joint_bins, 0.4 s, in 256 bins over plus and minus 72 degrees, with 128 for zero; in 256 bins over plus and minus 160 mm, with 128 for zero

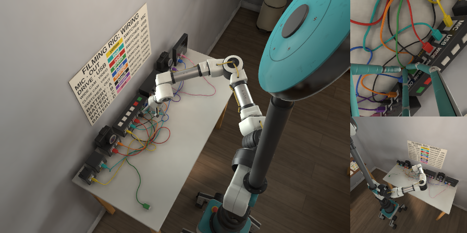R joints 117 53 -118 94 -99 56 -139, 695 -261 49, 46 0 -89, 88 8 46, 19, tips 0 -29 167, 6 -6 197, -7 -8 197. Torso joints 245. Base. Camera 136 421 1367, 25 -47 -85, -88 -48 0

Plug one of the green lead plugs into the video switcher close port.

129 132 128 135 125 129 132 31 128 128 128 126 135 128 128 133 129 128 128 128 128
